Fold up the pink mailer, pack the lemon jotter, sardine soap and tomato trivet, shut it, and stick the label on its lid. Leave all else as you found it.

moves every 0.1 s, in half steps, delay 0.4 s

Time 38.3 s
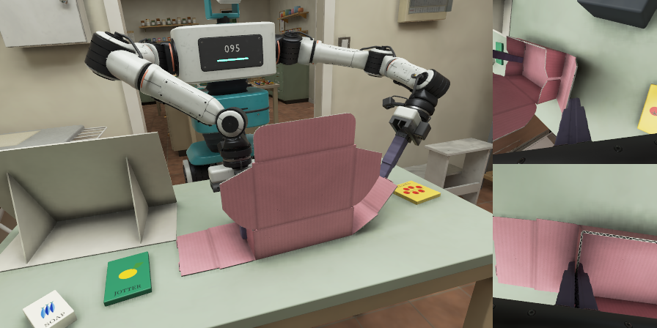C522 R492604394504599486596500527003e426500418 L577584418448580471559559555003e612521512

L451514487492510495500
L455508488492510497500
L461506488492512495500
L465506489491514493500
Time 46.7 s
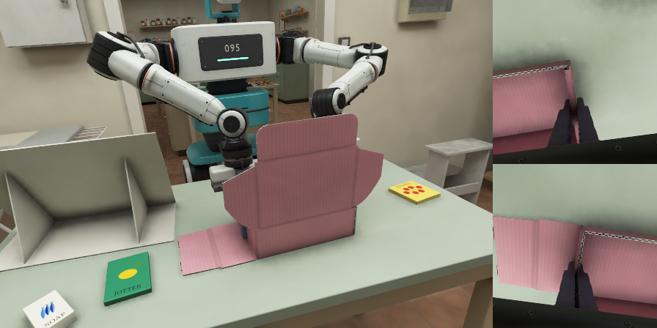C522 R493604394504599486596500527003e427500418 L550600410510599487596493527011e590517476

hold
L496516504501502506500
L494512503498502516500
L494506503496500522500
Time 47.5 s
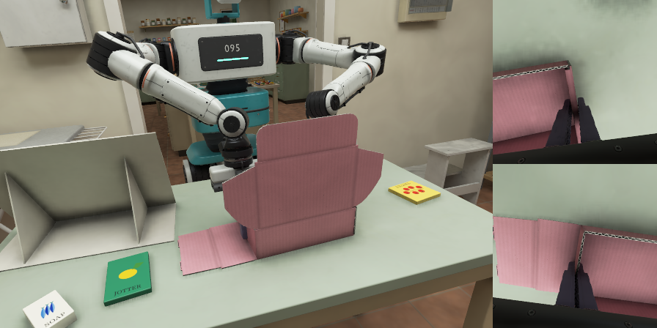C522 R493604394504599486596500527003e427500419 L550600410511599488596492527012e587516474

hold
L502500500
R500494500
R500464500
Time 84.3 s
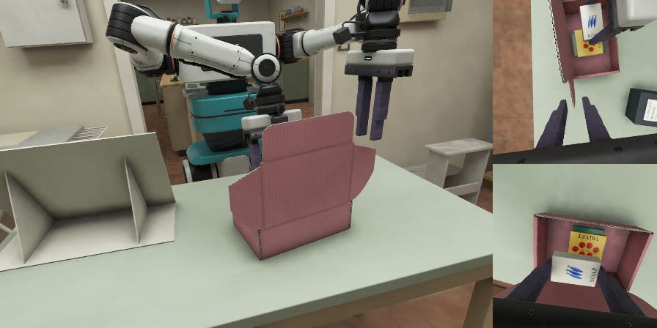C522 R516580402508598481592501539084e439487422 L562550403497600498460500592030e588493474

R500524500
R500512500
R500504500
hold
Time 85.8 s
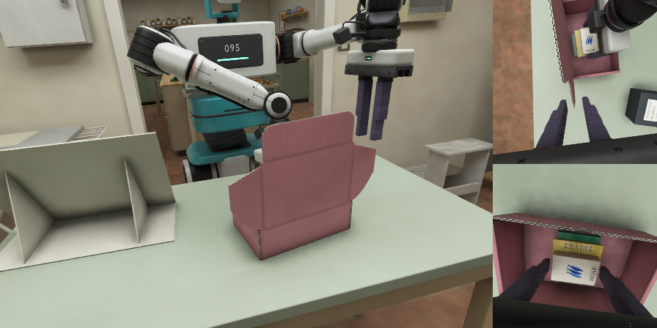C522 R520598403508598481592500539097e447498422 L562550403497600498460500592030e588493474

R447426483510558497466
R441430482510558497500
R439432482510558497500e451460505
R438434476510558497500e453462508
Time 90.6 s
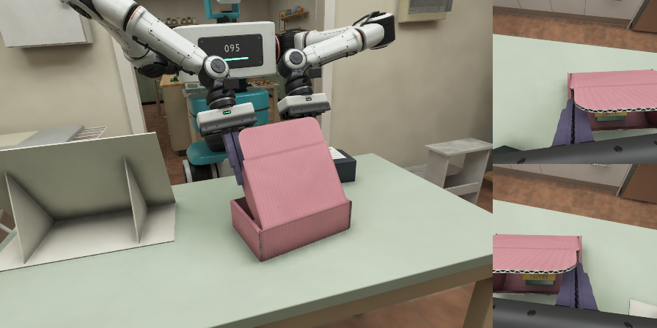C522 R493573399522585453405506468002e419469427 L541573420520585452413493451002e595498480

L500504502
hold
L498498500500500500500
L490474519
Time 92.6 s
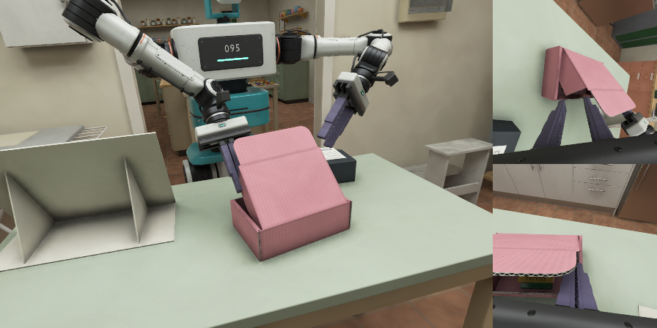C522 R492578402527575440406509468002e418479423 L546561433438567459454427450035e616509530

L485480492517508578500
L488484495512506563500
L494492497505504533500
hold
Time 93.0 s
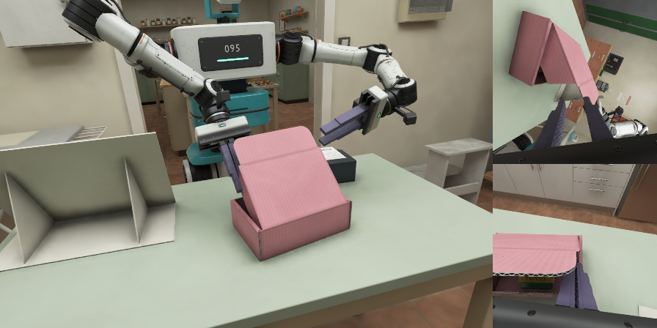C522 R492578402527575440406509468002e418479423 L544557431408525469497419442035e614521524

hold
hold
hold
L480500494
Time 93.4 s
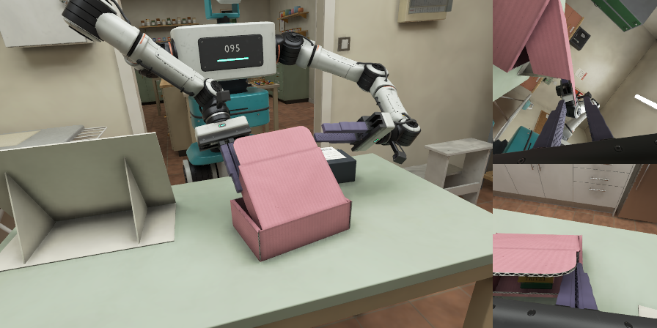C522 R492578402527575440406509468002e418479423 L542554430404485474528430435035e608534516

L463500486
L455500484502498500500
L459500486502498500465
L475500492
hold
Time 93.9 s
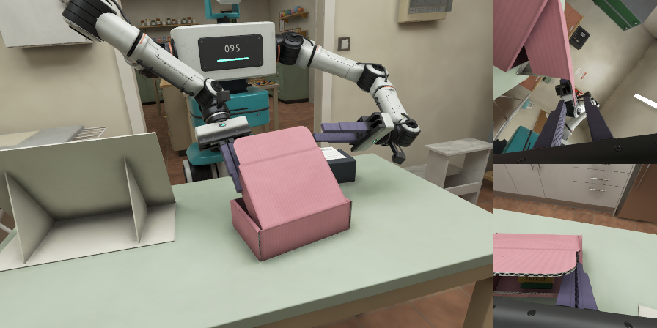C522 R492578402527575440406509468002e418479423 L542554430404485474528430435035e608534516

hold
hold
hold
R500502500500500500514
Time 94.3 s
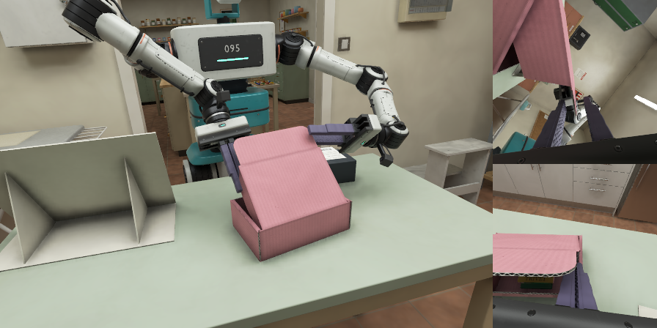C522 R492578402527575440406509468002e419479423 L532554427405485474529430434035e607536514

hold
hold
hold
R500494504 L500502500
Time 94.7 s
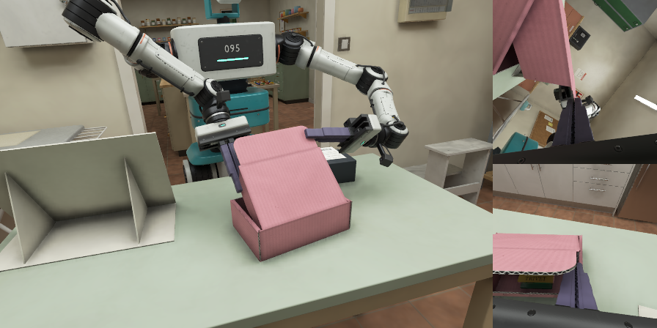C522 R492578402527575440406509468002e418479423 L532554427405485474529430435002e607536514

R490466525e472496503
R476442544e447488509
R450456519e414506514
R433480483502496502500e381532521 L498504502496500498500
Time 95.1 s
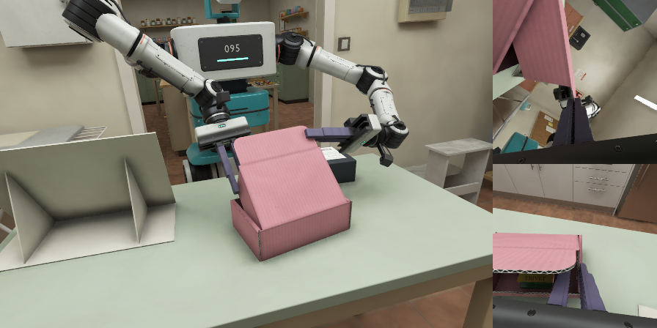C522 R492578402527575440406508468016e419479423 L532554427405485474529430435002e607536514

R444464474505476513500e384498541 L497510506475500490500
R471432487508452523500 L495518510452500479500
R494416497509444527500 L495522512440500474500
R506420497509444527500 L495522508436500474500
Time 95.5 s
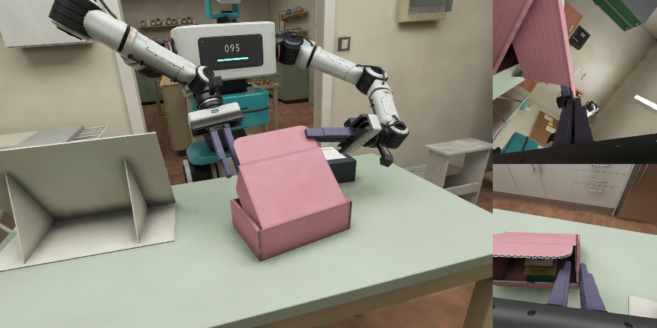C522 R488570408528575441406509467016e408479425 L533554427405485474529430435002e607536513

R532440503509442527500e513470511 L498524504434500472500
R563464514511438527500e554486477 L500524502432500471500
R580486520511438529500e588490462 L500524500432498471500
R586496520511438529540 L502524496430498471500
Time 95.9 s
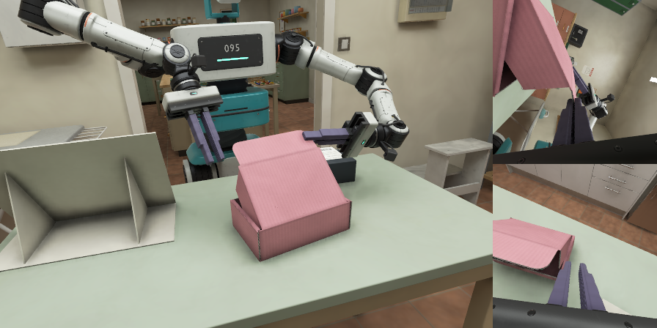C522 R478559404532581451416500446016e387473435 L532556429403490477520414454002e606537514

R584510522511438529540 L503524494432500471500
R582524522509438527540 L505522492434500472500e501498506
R578536520509438527540 L505518490436500474500
R577542517509438527540 L505516488442500476500
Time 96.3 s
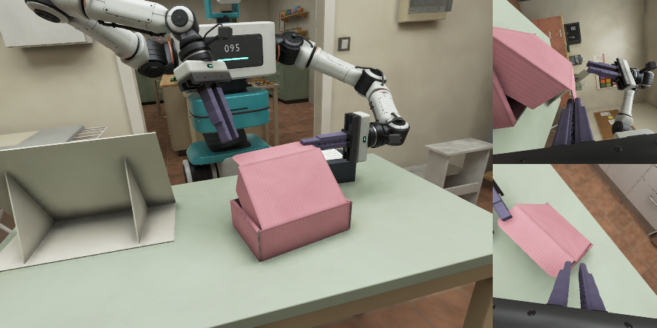C522 R487548405531591471448491415016e397467433 L531562430402500480500400500002e606538515

R575546517509438527536 L503510492461500484500
R573546517510440525500
R549544513506460517500
R518540504
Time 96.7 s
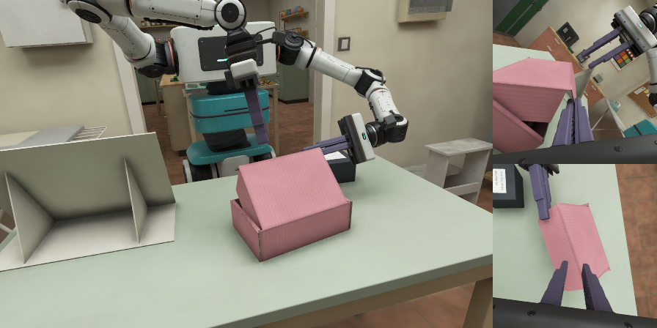C522 R508552410516598494500493400039e424471426 L532567428404512476477418552002e606539516

R498538498
R498538498
R500526500
hold
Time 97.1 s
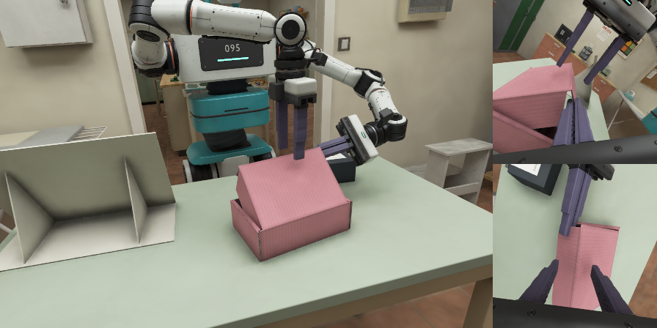C522 R522562415498600505540505408074e451483427 L532569427405515474471429564002e606539517

hold
hold
hold
hold
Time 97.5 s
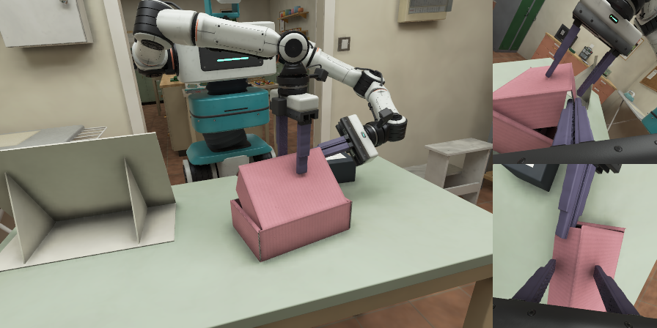C522 R522569414498600504540504409075e451486426 L532569427405515473471429564002e606539517

L500496502
hold
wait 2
R500502500 L500500500498502500510
hold
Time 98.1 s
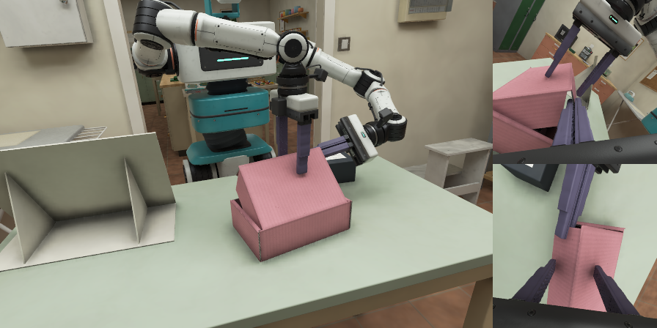C522 R522570414499600504540504409075e451486426 L532569427405515473471429564002e606539517

hold
hold
L510500503
L535496509
L557492516
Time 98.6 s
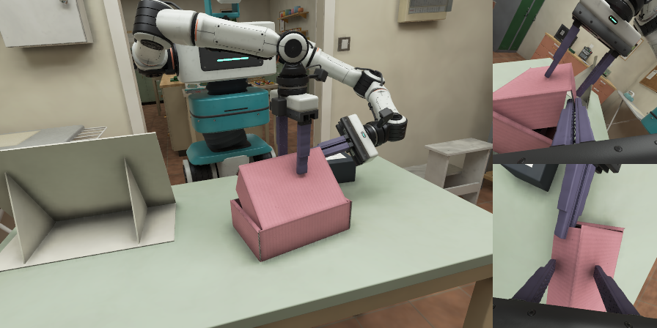C522 R522570414499600504540504409075e451486426 L532568427405514474472429564012e606539517

L565490516
L562496502504496496528
L560510466517490492500
L559522435529484489500
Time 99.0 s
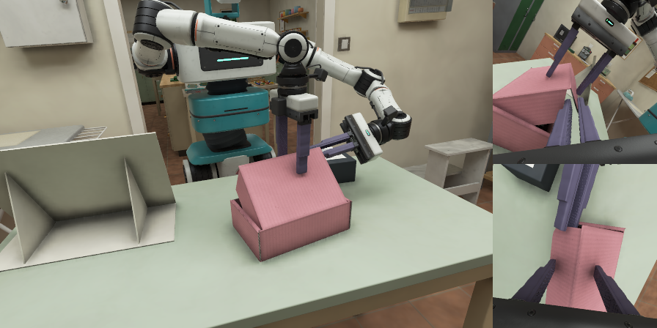C522 R522570415498600504540504409075e451486426 L537568429405515474472429565012e607538518

L556528423533482489500
L552528419533482487500
L542528416534482485500
L527528412532480485500
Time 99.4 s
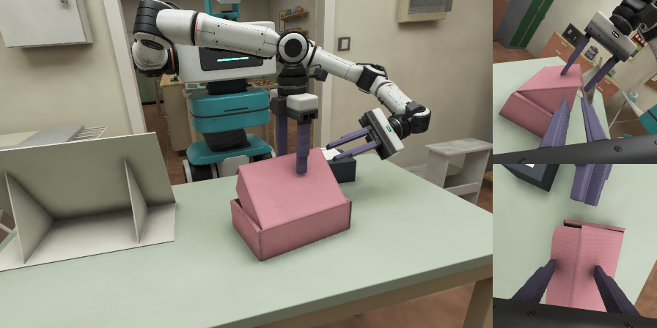C522 R522569415498600504540504409075e451486426 L551568425407521470465425557035e608535519

L503530410532480485500
L478534413532480485500
L453542429532480485500
L437552446532480485500
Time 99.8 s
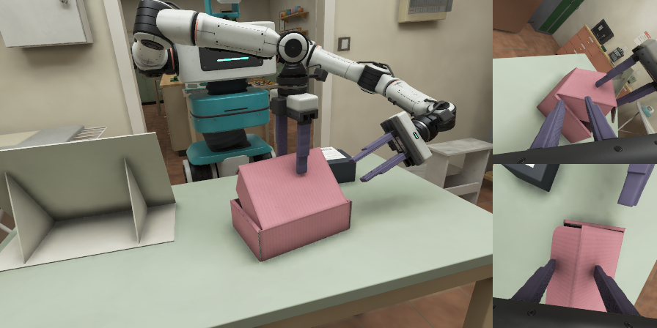C522 R522569415498600504540504409075e451486426 L561574407414537466453418531040e605533504

L430558459531480487500
L427560465531480487500e460490452
L427558467534480485500
L436548478527484487500
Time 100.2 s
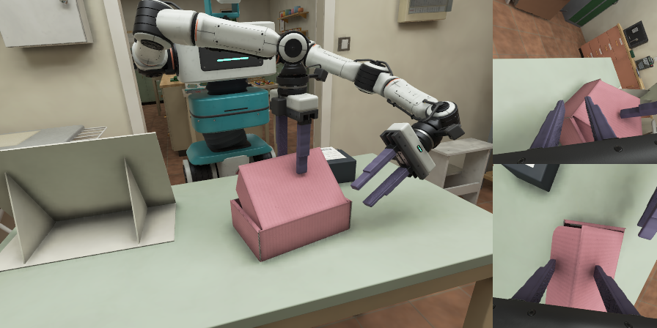C522 R522569415498600504540504409075e451486426 L555582391423554466442419503040e596530488

L459526504515490493500
L482508522
L494500522
R502506496 L494500516
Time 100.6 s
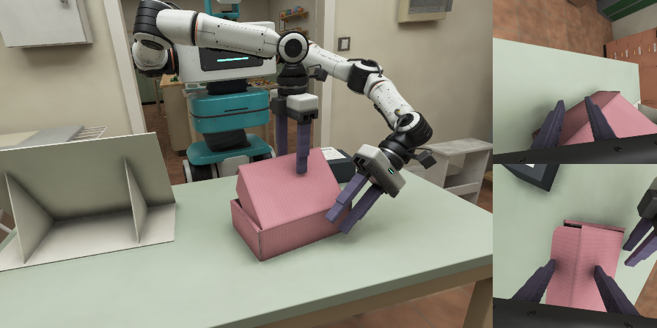C522 R522569415498600504540504409075e451486426 L539595383433569471436427476040e587528477

R505518490
R507528487498500500500
R507532487494500497500
R507532487490500495500
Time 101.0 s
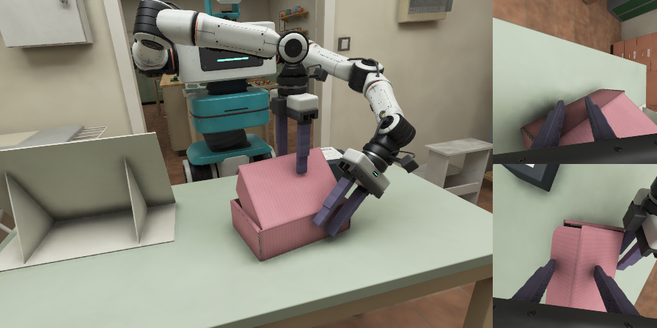C522 R522569415498600504540504409075e451486426 L535597386436571471435430471040e587527477

R505532490488500495500
R503530494484502494500e494492499
R500530498483502492500e490482501
R498528500483500492500e490484501
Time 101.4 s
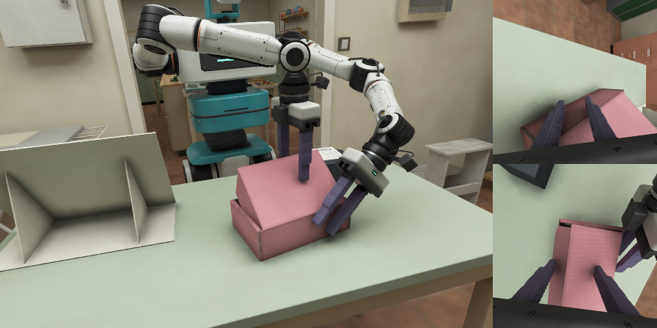C522 R523575413499600502541502409076e452489426 L535597387436571471435430471040e588527478

R498526504483500492500
R495524510490500495504
R493516513508500503500
R492512515523500510500
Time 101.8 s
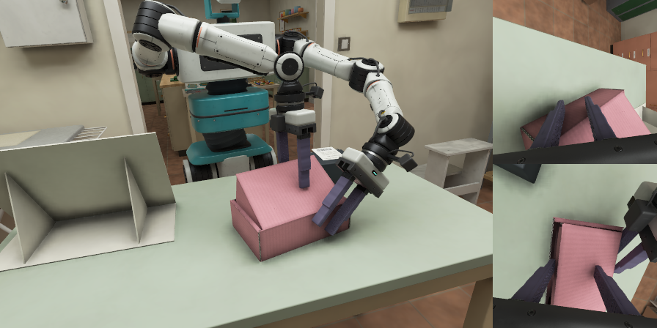C522 R524579413503600492540492409076e451487426 L535597387436571471435430471040e588527478

R493512513531500513500
R495514508531500513500
R497518508525500510500
R497520506515500508500
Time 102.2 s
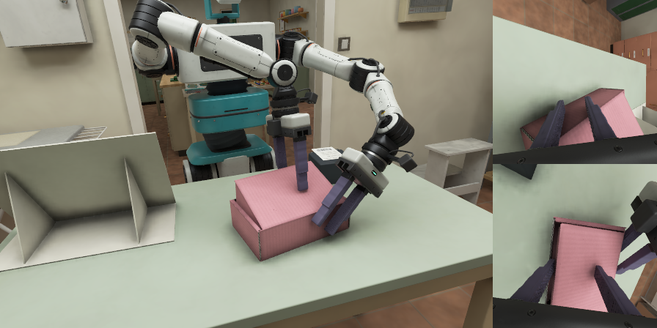C522 R523583414505599487540486409081e450485426 L535597387436571471435430471040e588527478

R498524504508500503500
R498524504
hold
hold
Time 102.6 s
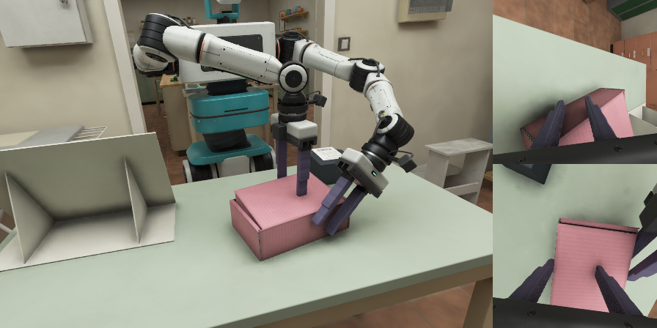C522 R522585416498600505540506409081e453493425 L535597387436571471435430471040e588527478

hold
hold
hold
hold
L500502498
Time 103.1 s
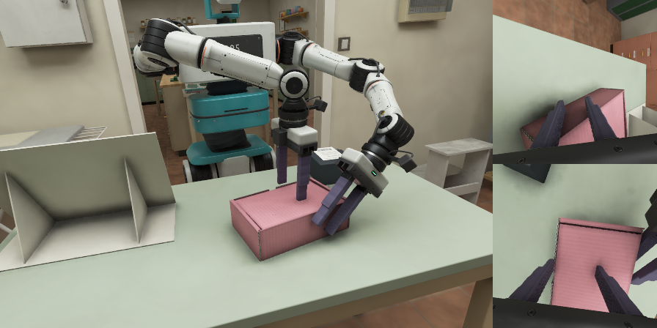C522 R522587416497600506540507409081e454495425 L535597387436571471435429471040e588527478

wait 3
R498472502 L517488490
R494440501504498502460 L532474479498504498519
R478428496502494500500 L526454482489518485500
R457438492500488498500 L508440497483534472500
R441444486498484498500 L503434510479542466500
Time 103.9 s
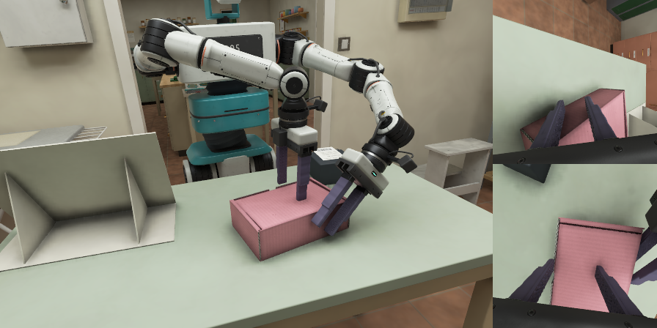C522 R522587416497600506540507409080e454495425 L535597387435571471435429471040e588528478

R433450485498484500500 L510442523477544466500
R431452485498486500500e432460497 L520456538477542466500
R431452485500486500500 L527470551479542466500
R431452485500484500500 L528480559479542466500
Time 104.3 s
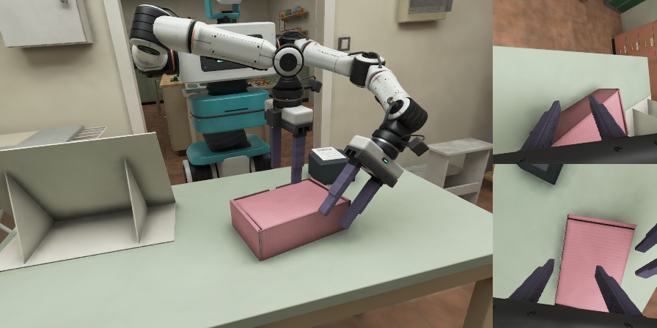C522 R517574415497600507545508411080e447488424 L539588384440576475425435485059e587521475

R431454485498484500500 L528488561479542468500
R433454485498486500500 L528490561479544468500
R433452485498486500500 L530490561481544466500
R431452485500484500500 L530490561481542466500
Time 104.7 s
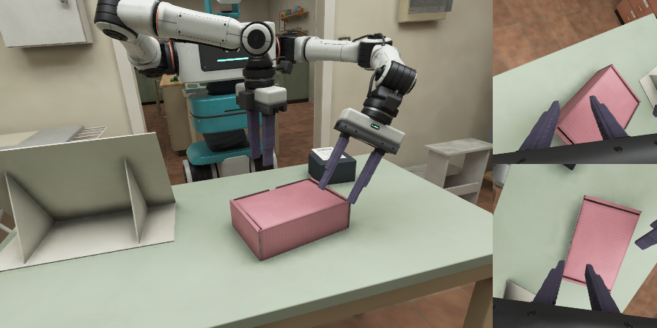C522 R502563412498600505555505416040e432479423 L543578392454586478412458522059e594510479

R431454485500484500500 L528492561479542466500
R433454485498486500500 L528492561479542466500
R433454485498486500500e442486522 L530492561481542466500
R431452485498486500500 L530492561481542466500
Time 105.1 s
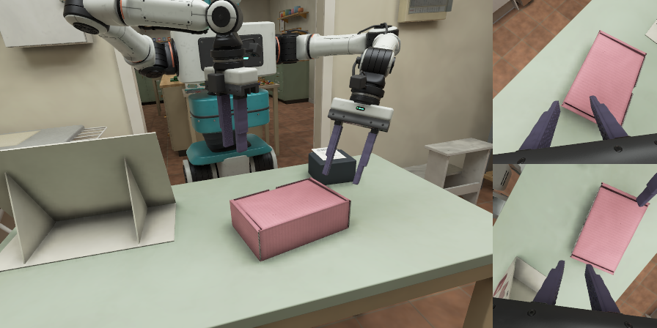C522 R487552409499600503564503423040e416475425 L550575406470592476417488555059e602504489

R431452485498484500500 L528492561479544468500
R431454485498484500500 L530492561479544468500
R437458486500486500500 L530492561481542466500e522498581
R463472490 L530492561481540466500e518502586
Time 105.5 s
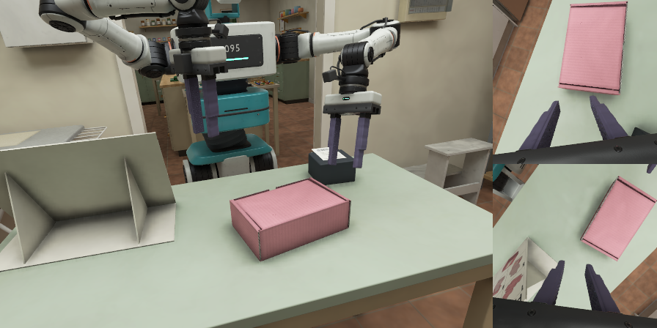C522 R472542405500600501573501431040e402473429 L556573419486593467440518578059e609500502

R488490497500498502500 L527492557481538468500
L517496536488524481500
R500502500
hold
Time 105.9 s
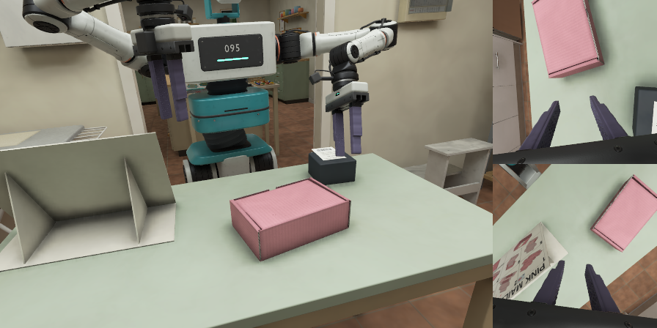C522 R459533402501600500579500439040e390473434 L562571431495590456471541587059e615500518

hold
B499500501
B492500504
B478500509
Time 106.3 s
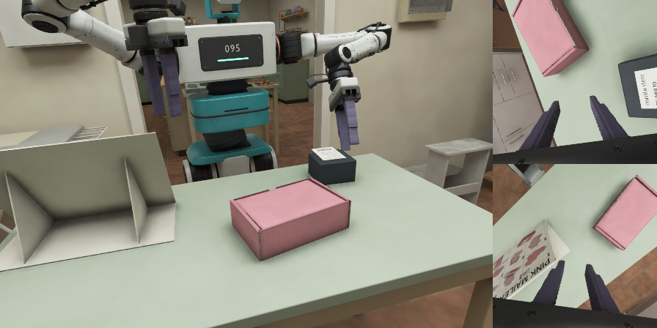C522 R456530402500600500581500441040e389473434 L566570441501584446499554584059e616502531

B463500515
B451499520
B445499523
B444499523
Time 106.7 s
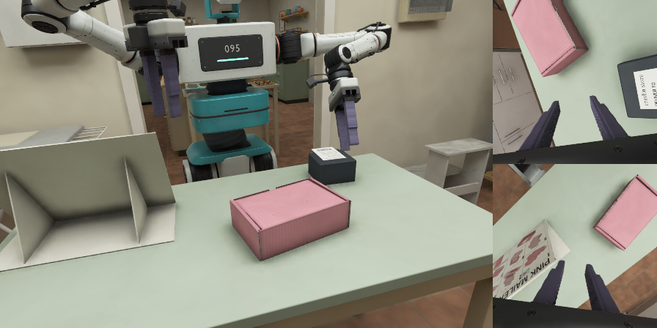C522 R456531402500600500581500441040e389473435 L566570441501585447498553585059e616502533

R502500500 L500500500 B447499522
B454499519
R500500498 B466499514
R498502496 B482499508
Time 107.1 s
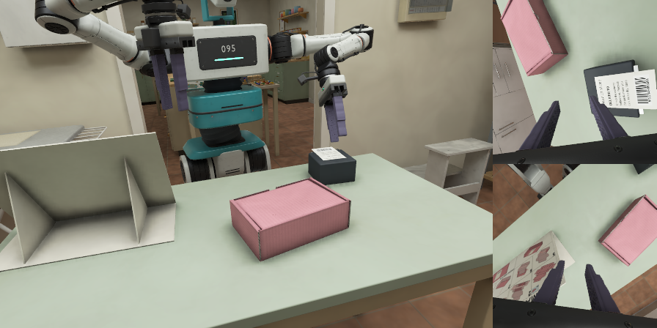C522 R457531420500600500584500446040e388473449 L564570466504585447493553584059e609501559

hold
hold
hold
hold
